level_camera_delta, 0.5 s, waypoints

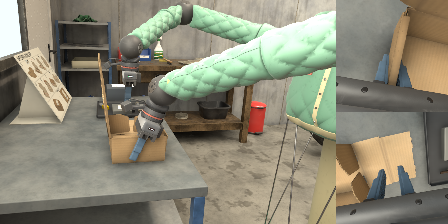R -148 285 1116, -6 100 -2, -20 0 98, 25. L -86 364 790, -39 92 -8, -21 -1 98, 13. Base. Camera 1248, 1 28 96, 100 -4 0

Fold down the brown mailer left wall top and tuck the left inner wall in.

R482555578502501493486 L500508499499501501495 B500500501
